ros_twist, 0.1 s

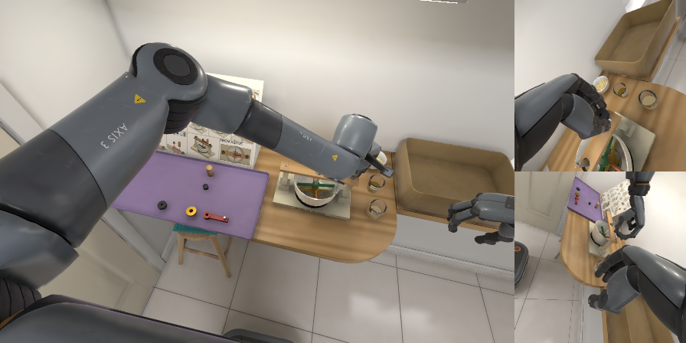R 445 -401 183, 0 -1 -100, 47 88 -1, 35, tips 17 21 123, 26 72 125, 6 73 124, -13 41 67. L 586 -172 165, -1 1 -100, -83 55 1, 20, tips 17 -29 123, 25 -65 124, 6 -65 124, -14 -43 57. Base. Head 11 53. Camera 123 13 710, 59 12 -80, 20 -98 0

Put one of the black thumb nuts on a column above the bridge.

right_twist: {linear: {x: 0.000, y: 0.000, z: 0.000}, angular: {x: 0.00, y: 0.00, z: 0.00}}
right_gripper: {position: 0.035}
right_thumb: {thumb_x: 0.000, thumb_y: 0.000, thumb_z: 0.000}
right_index: {index_x: 0.000, index_y: 0.000, index_z: 0.000}
right_middle: {middle_x: 0.000, middle_y: 0.000, middle_z: 0.000}
right_ring: {ring_x: 0.000, ring_y: 0.000, ring_z: 0.000}
left_twist: {linear: {x: 0.000, y: 0.000, z: 0.000}, angular: {x: 0.00, y: 0.00, z: 0.00}}
left_gripper: {position: 0.005}
left_thumb: {thumb_x: 0.000, thumb_y: 0.010, thumb_z: 0.000}
left_index: {index_x: 0.000, index_y: 0.000, index_z: 0.000}
left_middle: {middle_x: 0.000, middle_y: 0.000, middle_z: 0.000}
left_ring: {ring_x: 0.000, ring_y: 0.000, ring_z: 0.000}
cmd_vel: {linear: {x: 0.000, y: 0.000}, angular: {z: 0.00}}
head: {pan: 0.00, tilt: 0.00}
